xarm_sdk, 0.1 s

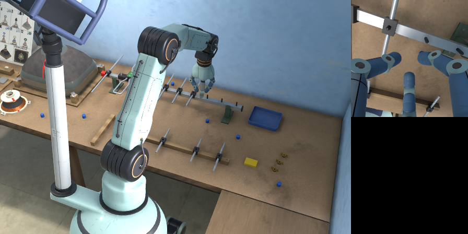R 507 -73 856, 2 3 -100, -19 -98 -3, 28, tips 0 -22 147, 19 11 147, -20 11 147. Base. Camera -751 -471 1915, 68 28 -68, 38 -92 0
arm.set_servo_cartesian([506.8, -73.2, 856.1, -178.1, -0.8, -10.7])
arm.set_gripper_position(169)
arm.move_thumb(0.0, -22.0, 147.0)
arm.move_index(19.1, 10.8, 146.9)
arm.move_middle(-19.6, 10.9, 147.1)
base.move(0.0, 0.0, 0.0)

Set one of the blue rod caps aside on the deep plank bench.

arm.set_servo_cartesian([482.6, -109.4, 826.1, -179.1, -0.4, -22.2])
arm.set_gripper_position(166)
arm.move_thumb(0.0, -22.0, 147.1)
arm.move_index(19.0, 10.6, 147.0)
arm.move_middle(-19.4, 10.9, 147.1)
base.move(0.1, -0.1, 0.0)
